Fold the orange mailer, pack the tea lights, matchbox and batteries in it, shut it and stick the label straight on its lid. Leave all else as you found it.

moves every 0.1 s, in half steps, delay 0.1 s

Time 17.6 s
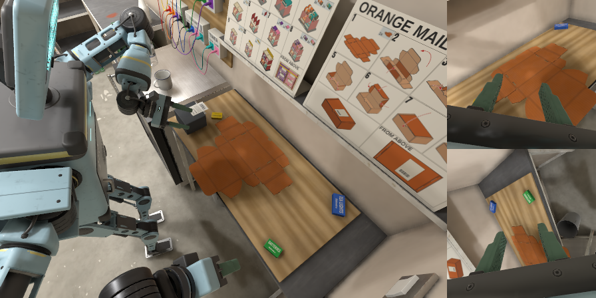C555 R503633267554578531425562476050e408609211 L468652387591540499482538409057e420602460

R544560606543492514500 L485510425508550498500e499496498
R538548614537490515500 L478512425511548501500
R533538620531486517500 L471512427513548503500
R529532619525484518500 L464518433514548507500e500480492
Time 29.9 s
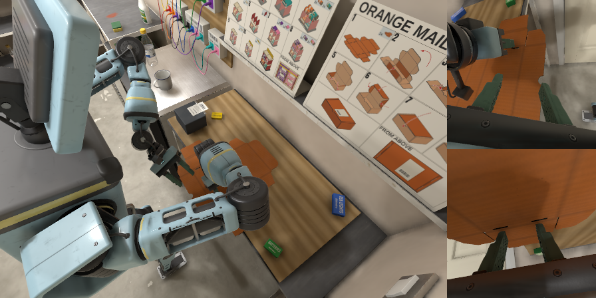C555 R503702329536577447583500556045e515623297 L465686344569561461428550452057e418612430

R544466557540500527500e513472441
R562488564550500534496e516492426
R571496568556500539500e513512424
R574498570558500539496e508526434
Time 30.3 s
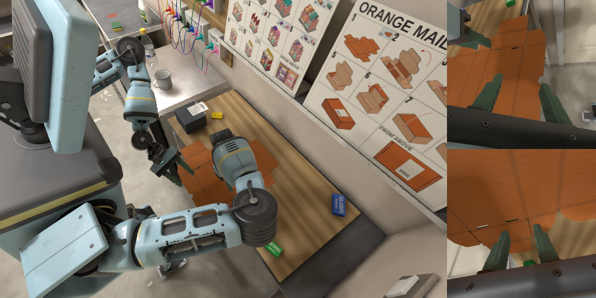C555 R511694339522591466583500556037e518618285 L465686344569561461428550452057e418612430

R574496572559500536500e503534450
R574498572557500537496e501542471
R574502572550500533500e499548502
R575504574542500526496e496548532
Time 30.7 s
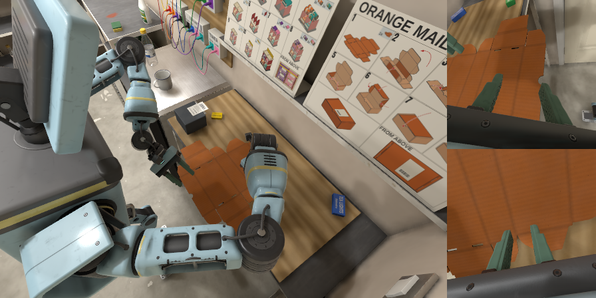C555 R529693357490599513583501556029e519625275 L465686344569561461428550452057e418612430

R568512569527500516500e491538562 L499500498
R557518562512500505496e486526582 L497500495
R545514552504500501500e481516587 L496498493
R522514529500500500496
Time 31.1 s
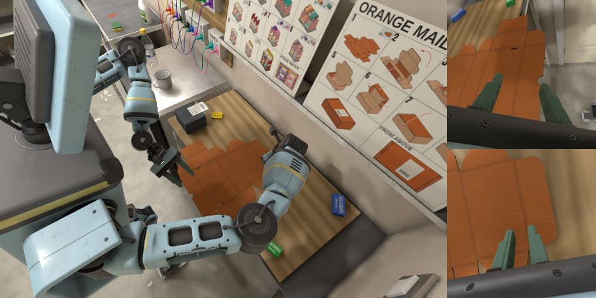C555 R544694372477591534583500556021e517633288 L465686343569561461428550452057e418612429

R507506511
R502502499500500500496
R499502498500500500500
R498502501500500500497
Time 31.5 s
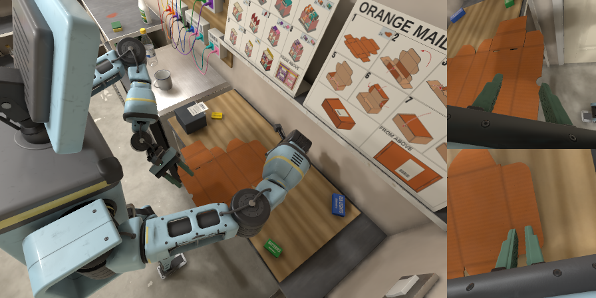C555 R547696375477591534583500556013e515634295 L464686343569561461428550452057e418612429

hold
R500500500500500500497
R500500500
R500500500500500500495
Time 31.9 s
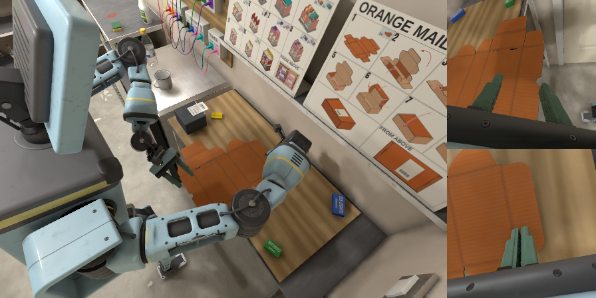C555 R547696375477591534583500556003e515634295 L464686343569561461428550452057e418612429

R500510500500502500500 L497520497503500495500e511520493
R502526499 L493548489508500490500
R504534499500502500500 L493566489511500485500
R502528501 L497570495513500480500e517590479
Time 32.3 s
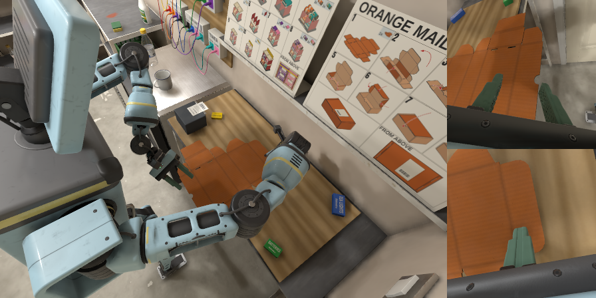C555 R547699375477591534583500555000e515636295 L463691342571560462430554453057e421618427

R500522500 L502556501518500473500e506588482
R499520498 L512532507523500463500e488590495
R502512499 L522510515525500460500e476580504
R500510500 L528500520524500465467e470568512
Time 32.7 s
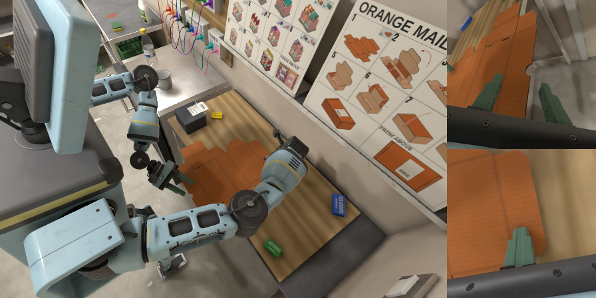C555 R548704375478591534584500555000e514638296 L465703342583548470444573462057e422638424

L526496520516500475500e472546513
L518494512508500490460e480522511
L510494506501500498460e487508507
L505496503500500500471
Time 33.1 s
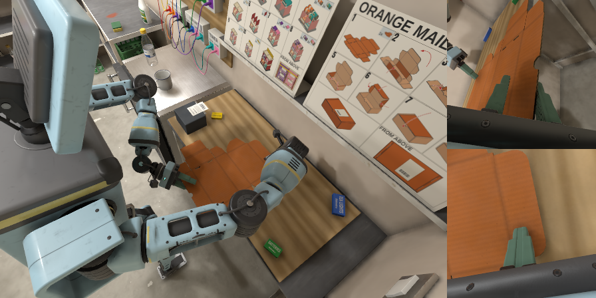C555 R548704375478591535584500555000e514638296 L469702345590535476459587472029e416648427

hold
hold
hold
hold
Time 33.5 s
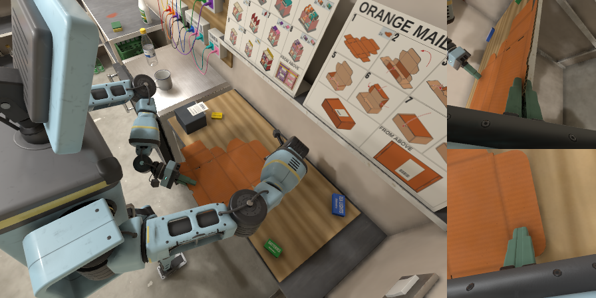C555 R548704375477591535584500555000e514638296 L470701346591534476460587472003e415648427

L498492499494500510500
L500476500489500520500
L508454506481500530500
L518430514475500540500e496390532
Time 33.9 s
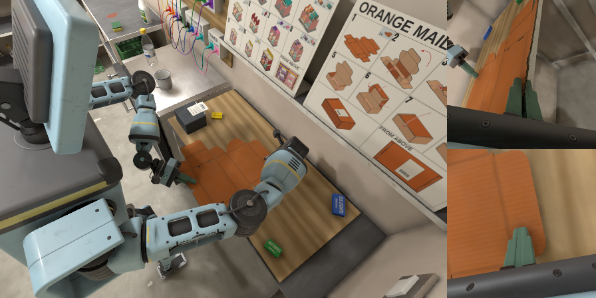C555 R548704375477591535584500555000e514638296 L471698346588540474453582467003e415645429

L531422523472500544500e490364532
L545424532471500547500e483356521
L555430537470498545500e482354503
L560446538475496538500e490370484
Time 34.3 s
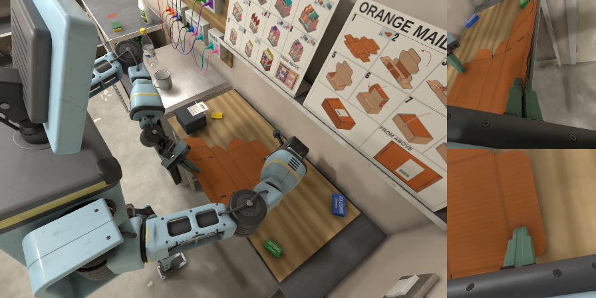C555 R548704375478591535584499555000e514638296 L475683350573558463431557455003e412619435

L557466535481496530500e502396467
L550478533482496527500e514400443
L550476533482496525500
L557478537482496525500
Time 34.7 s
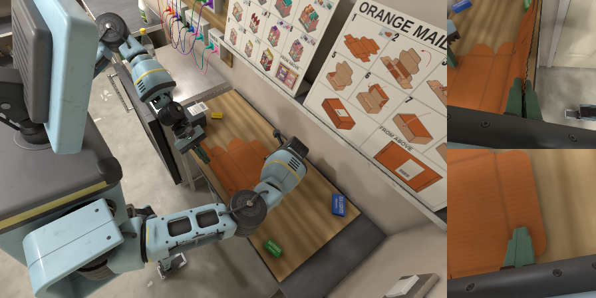C555 R548704375478591535584499555000e514638296 L486673356554568450419526448003e412592427

L561486542484494525500e540442390
L563494544484494527500e534502450
L561500544484496527500e532542498
Re500506500 L561510544484496527500e532562512
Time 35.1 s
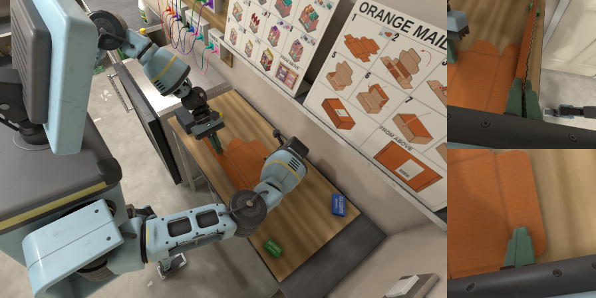C555 R548704375478591535584499555000e514638296 L496670363541570442416504446003e420578407

L559520545486496524500e535578516
L559528545487494522500e538590511
L554536540489494520500e537600507
L549544537489496515500e533608502
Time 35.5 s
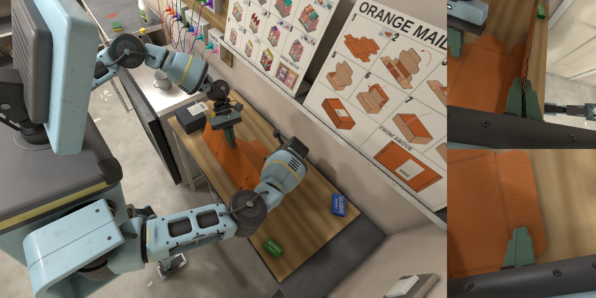C555 R548704375478591535584499555000e514639296 L508672371527569433418481447003e428594408

L539544529492496510500e524600498
L526540522496494507500e514578498
L514532515e504550501
L507528513e501530504
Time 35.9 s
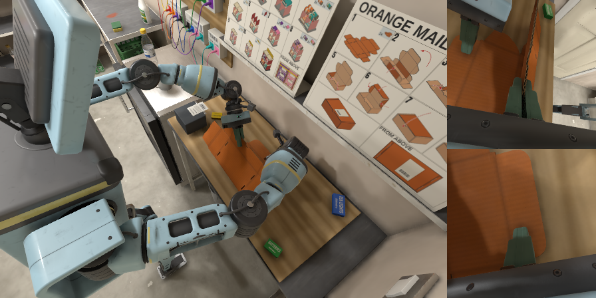C555 R548704375478591535584500555000e514639296 L517678377520567429420469448003e434615406

L503522510e498514509
hold
L495512503
L485500498
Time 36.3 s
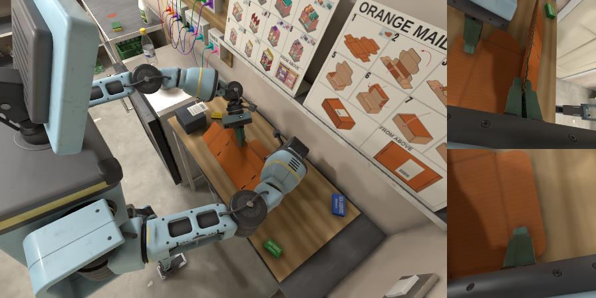C555 R548704375478591535584499555000e514639296 L518679378520567429420469448003e435619406

L473492491501496498500e471452547
L463488485508496490500e458440562
L458486480511496485500e452436560
L455484479512496482500
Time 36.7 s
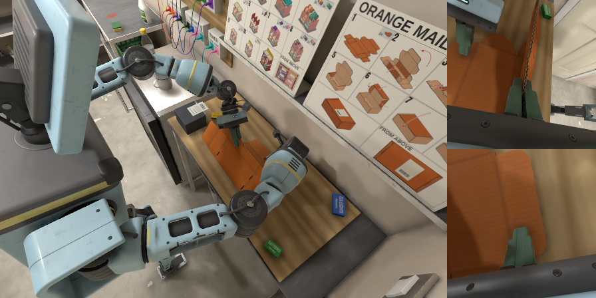C555 R548704375477591535584500555000e514639296 L513674374525569432419477447003e430609413

R503502495 L450488474513496480500
R507492488 L441494466517496477500
R511480480 L432496460518496475500
R521464468 L423508452520496474500
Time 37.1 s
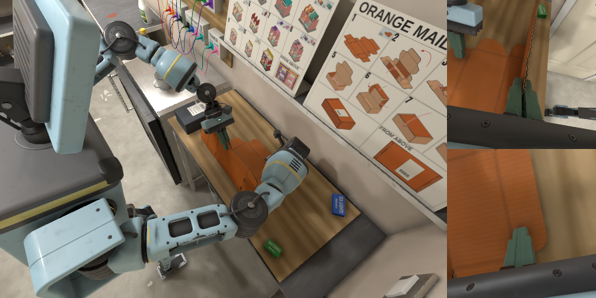C555 R548703374477591534584500555000e515638295 L504670368537570439417495444003e419594421

R538458439e514472457 L420524448522492472500
R546456414500498500510e516470436 L426544447519484478500
R539452397503496503508e516474417 L444564453510474491500
R518464402506490507527 L465576462499468504500
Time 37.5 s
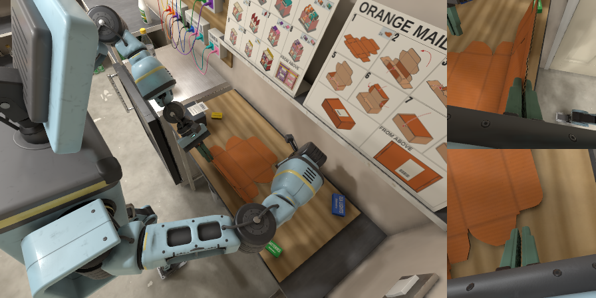C555 R556693359477591534583500556010e518633285 L486674355557568454425521438003e415582418

R490482437511482510500 L487580472487468514500
R468502465513474511540 L497580482480472520500
R469502475513472511533 L506572490478478518500
R478496473514472513540 L507558494479484516500
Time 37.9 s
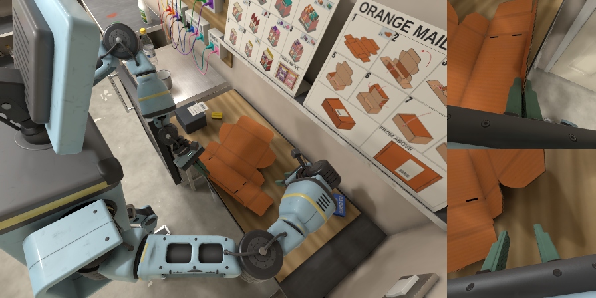C555 R554689345466586538574499568046e519632270 L483691350559570461439508422003e424590412

R487498466512474513529 L506544498487490512500
R489504459511474512540 L504530499491494506500
R489514451509472510500 L502516499
R487510458507468513514
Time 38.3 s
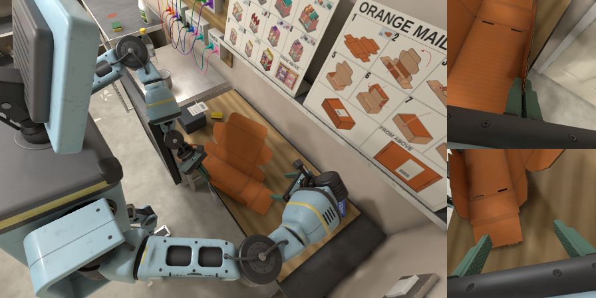C555 R551688338453580538560498580096e518635269 L485698349558570459444498417003e426602415

R483492482505460517500
R483478505503458518500
R488482509503474510500
hold
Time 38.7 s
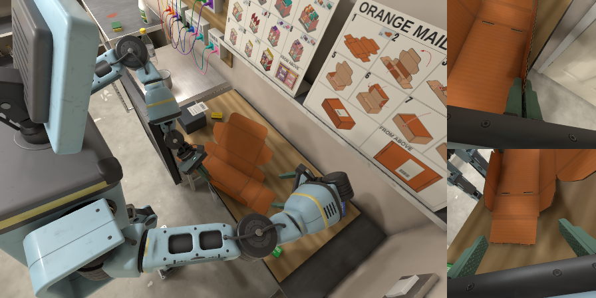C555 R548687333435572525536500593110e518636281 L485698349557571459444497417003e426602415

hold
hold
R501502502498500501500
hold
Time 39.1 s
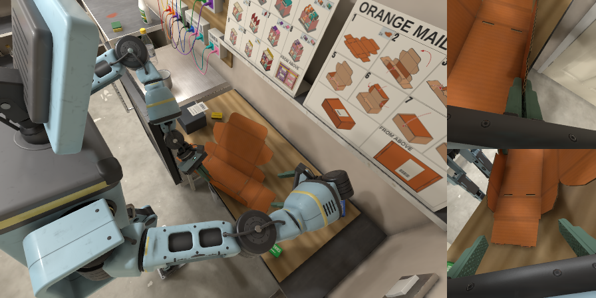C555 R547686333433571523533499595110e517636283 L485698349557571459444497417003e427602415

R496512507500498500500
R486532516500494500500
R474546527500492500500
R465552534500490500500
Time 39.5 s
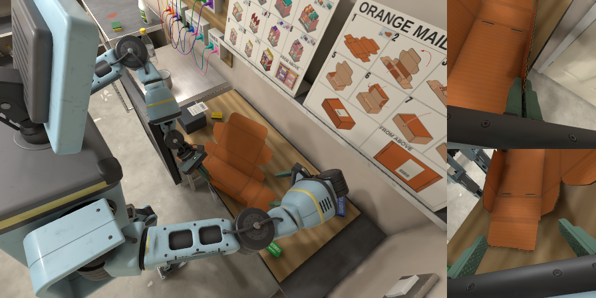C555 R545689335433571522531500595110e517638285 L485698349557571459444497417003e427602415

R462544535e495516505
R457530534e501510487
R460516506500500500500e506506453
R459510469
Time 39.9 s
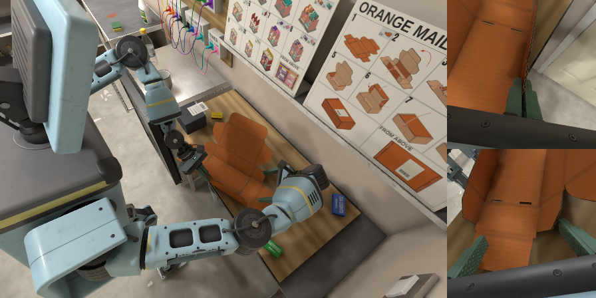C555 R535699343432571518526500597110e516642285 L485698349557571459444497417003e427602415

R461502444500502500500
R460496440500506500500
R459496463501524502500
R465496499501548502488
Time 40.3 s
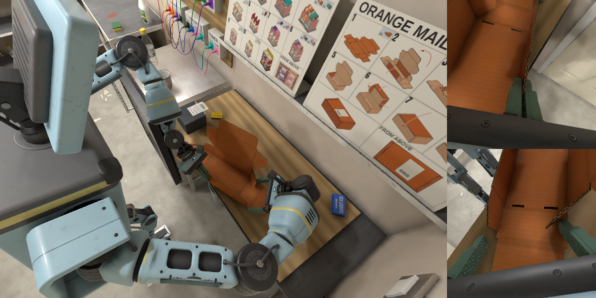C555 R526699332433571521531500595110e517642265 L485698349557570458444497418003e426602415

R479496522501548502500e487490433
R497496528500530500478
R510496532500514500500
R515498535500504500478
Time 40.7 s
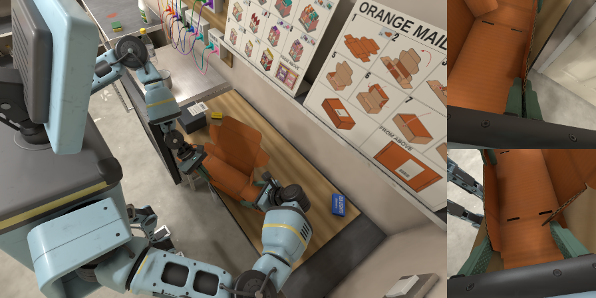C555 R523698336442571540557500582080e515641251 L485698349558571459444497417003e426602415

R512498530
R505498517502500499481
R494498510
R491496506500500500490
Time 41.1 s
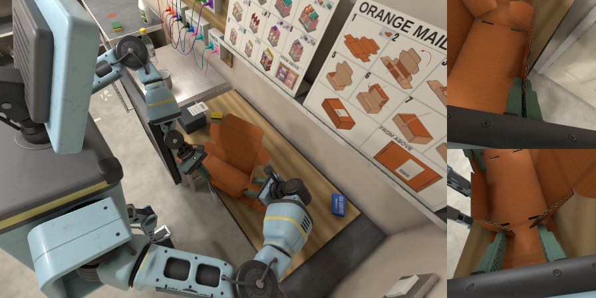C555 R525698341442571540557500582049e516642256 L485698350558570459445497416003e427602415

R482496511
R470500520
R461502527
R460502529501500502514
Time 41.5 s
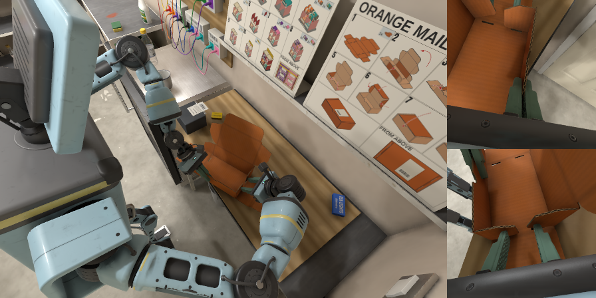C555 R520697344442571540557500582039e515642256 L485698350558570459445497417003e427602415

R463502526e502498508
R473504522500500500530
R483504515
R491504506500500500525
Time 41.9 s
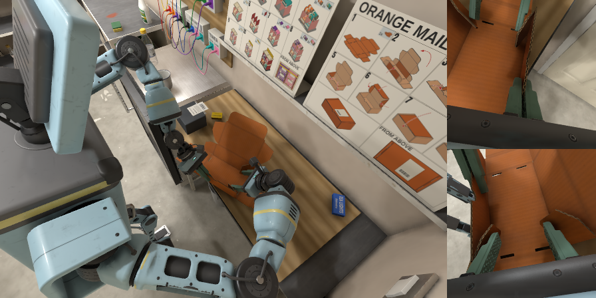C555 R512697350442571540557500582074e516642257 L485698350558570459445497417003e427602415

hold
R498502501
hold
hold
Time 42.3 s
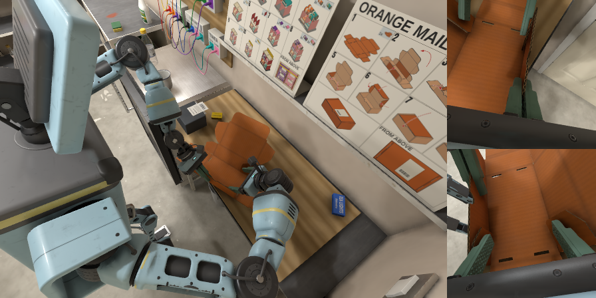C555 R512698350442571540557500582091e516642258 L485698349558571459444497417003e427602415

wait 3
R500502500500500500467
R495502497
R490500494500500500490
R487496497500500500465
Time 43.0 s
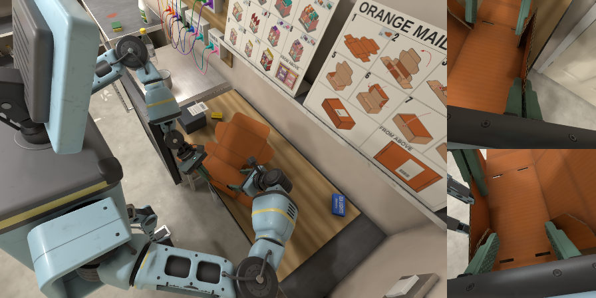C555 R511698350442571540557500582064e516642258 L485698349557571459444497417003e427602415

R485492504500500500460
R480476503500502500460
R480454495500504500460
R497438488496520501500
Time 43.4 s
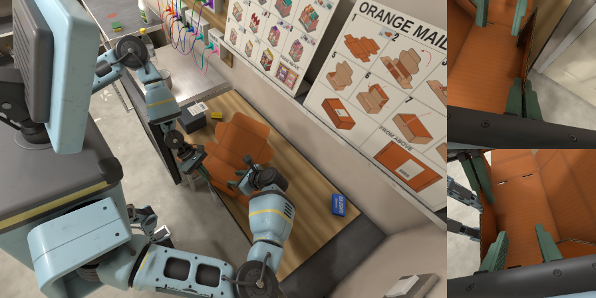C555 R507695350443571541558500582043e516641256 L485698349557571459444497417003e427602415

R523434486489542499493
R535450493481558497500e495454458
R530478503474566496500e498460478
R527498509470568497504e501470496
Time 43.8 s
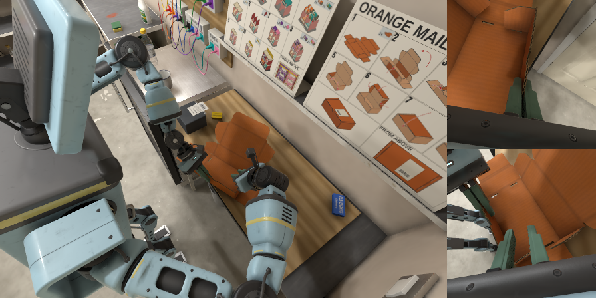C555 R511682348460577550582506556021e515633246 L485698349558571459444497417003e427602415

R528502511470570497500e504474509
R526500512470572497504e508474525
R525500510470572497500e511476534
R528500511470570495505e514476546
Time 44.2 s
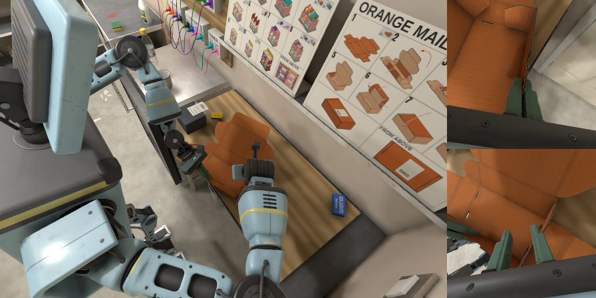C555 R517682350488589544599511504029e516627248 L485698349557571459444497417003e426602415

R528502511470570495500e515478556
R525500510472568497500e512480563
R520498507479556497500e508482556
R514500505485538498500
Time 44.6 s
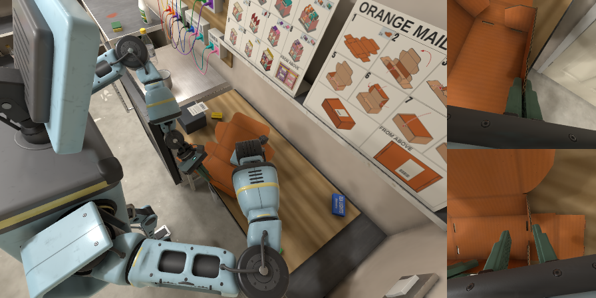C555 R522682352509596525589503454034e518622260 L485698349557571459444497417003e427602415

R507500502491518498500
R502500501498506501503
hold
hold
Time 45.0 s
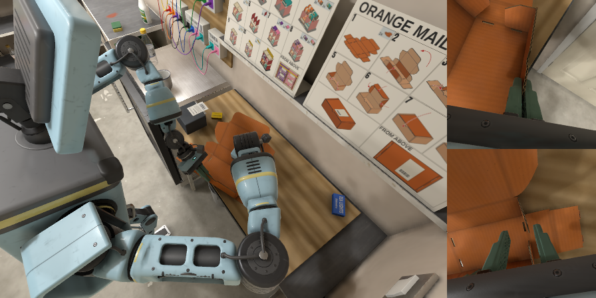C555 R523682352513598518582500442037e519620266 L485698349557571459444497417003e427602415

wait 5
R501502502
hold
hold
R507522504497500503497
R513544511493500504495
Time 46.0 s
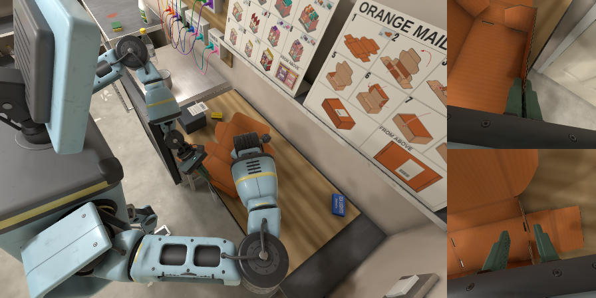C555 R524682353512598518582500443037e519620266 L485698349558571459444497417003e427602415

R514558515491500504500
R512560513495502503500
R508554508499500502500
R505542505498500501468
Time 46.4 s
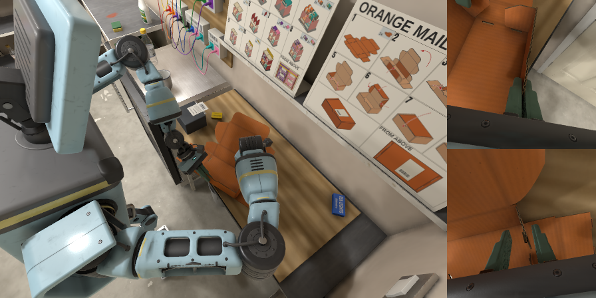C555 R526695356509599513582500442032e519626272 L485698349557571459444497417003e427602415

R503524503
hold
hold
R500502500504500499500
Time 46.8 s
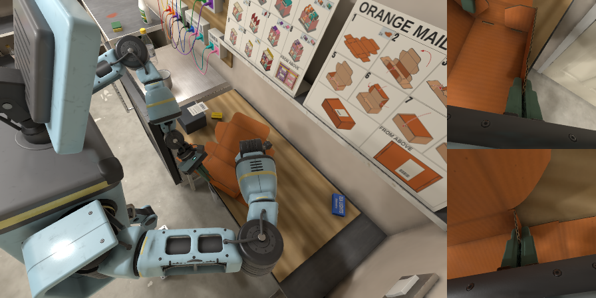C555 R527699356509599512581499442003e519628274 L485698349558571459444497417003e427602415

R499502496521500486500e498498461
R496504493539500473500
R496506491545500468500
R496506491545498468500
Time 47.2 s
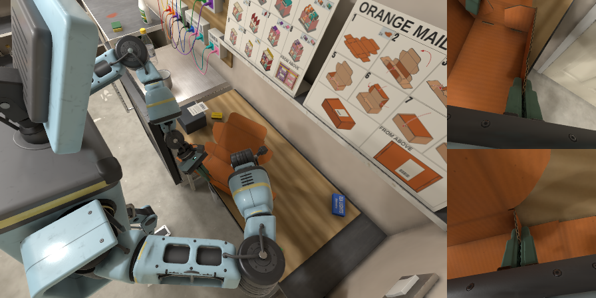C555 R526699355523592532581500442002e519629265 L485698350558571459444497417003e426602415

R496508493540498471500
R496508493533500475500
R497508495528500480500
R497508497521498484500
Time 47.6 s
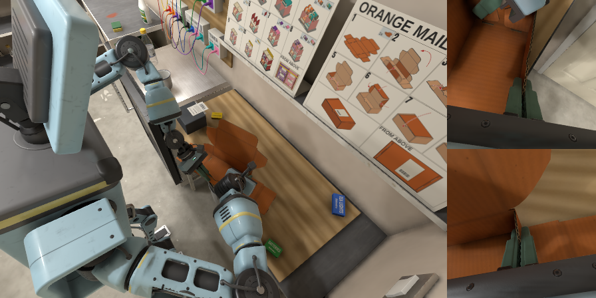C555 R525699354539574555581500442002e515637250 L485698350558570459445497417003e426602415

R499508498512498491500
R499510498505498495500
hold
hold
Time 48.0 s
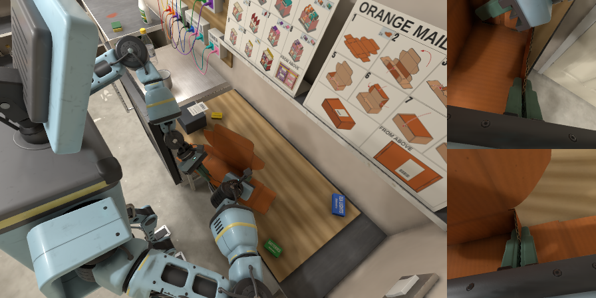C555 R524700353544563563582501442002e513641246 L485698350558570459445498417003e426602415

L497510497499502502517
hold
hold
hold
L498492501500500500506
